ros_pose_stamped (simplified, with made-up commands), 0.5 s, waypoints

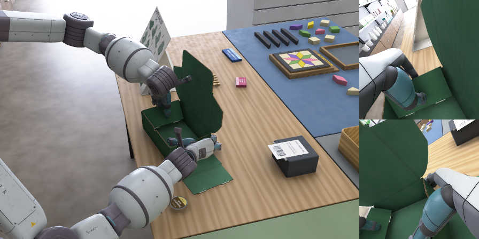R 747 -100 51, 4 93 -38, 97 -13 -20, 119, tips 21 -23 146, 30 140 148, 6 140 148. L 715 101 64, 14 5 -99, 9 -100 -3, 15, tips 22 -33 152, 23 -83 154, 9 -55 84. Base. Camera 302 -1141 941, 29 76 -58, 92 -38 -4
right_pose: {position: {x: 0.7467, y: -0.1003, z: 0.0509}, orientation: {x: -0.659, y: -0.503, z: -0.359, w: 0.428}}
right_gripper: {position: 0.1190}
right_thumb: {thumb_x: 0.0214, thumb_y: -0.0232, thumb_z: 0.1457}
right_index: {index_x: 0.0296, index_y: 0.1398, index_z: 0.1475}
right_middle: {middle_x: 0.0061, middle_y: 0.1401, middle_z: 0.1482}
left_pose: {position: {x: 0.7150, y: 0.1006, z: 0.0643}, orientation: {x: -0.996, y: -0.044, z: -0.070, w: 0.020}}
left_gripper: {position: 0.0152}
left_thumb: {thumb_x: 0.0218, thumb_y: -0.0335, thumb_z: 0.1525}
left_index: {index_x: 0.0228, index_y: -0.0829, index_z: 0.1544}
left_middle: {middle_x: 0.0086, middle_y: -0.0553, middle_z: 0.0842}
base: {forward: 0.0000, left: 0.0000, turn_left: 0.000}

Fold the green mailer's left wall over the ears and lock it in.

right_pose: {position: {x: 0.7454, y: -0.0989, z: 0.0411}, orientation: {x: -0.648, y: -0.504, z: -0.373, w: 0.432}}
right_thumb: {thumb_x: 0.0132, thumb_y: -0.0219, thumb_z: 0.1452}
right_index: {index_x: 0.0293, index_y: 0.1383, index_z: 0.1485}
left_pose: {position: {x: 0.7131, y: 0.0997, z: 0.0580}, orientation: {x: -0.996, y: -0.051, z: -0.064, w: 0.027}}
left_gripper: {position: 0.0002}
left_thumb: {thumb_x: 0.0223, thumb_y: -0.0446, thumb_z: 0.1503}
left_index: {index_x: 0.0249, index_y: -0.0691, index_z: 0.1514}
left_middle: {middle_x: 0.0086, middle_y: -0.0547, middle_z: 0.0856}
base: {forward: -0.0002, left: 0.0000, turn_left: 0.001}
